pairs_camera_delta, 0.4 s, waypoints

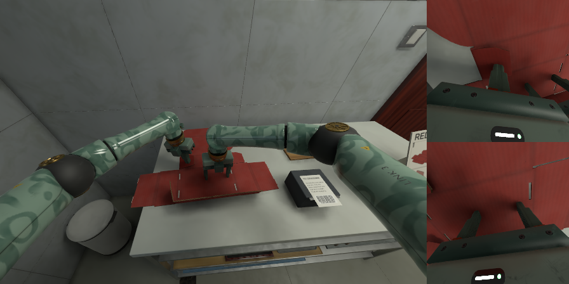R 15 140 600, 0 76 65, 99 -9 11, 79. L -117 82 646, 21 72 66, 94 5 -35, 0. Base. Head -4 41. Camera 1315, 0 -75 -66

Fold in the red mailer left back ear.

R: position x=+6 y=-9 z=-12 rotation rx=-0.5 ry=-0.3 rz=-0.2 grip=-29 | L: position x=+14 y=-48 z=-47 rotation rx=-0.2 ry=-0.3 rz=+0.3 grip=+15 | base forward=+0 left=+0 turn_left=+0.0
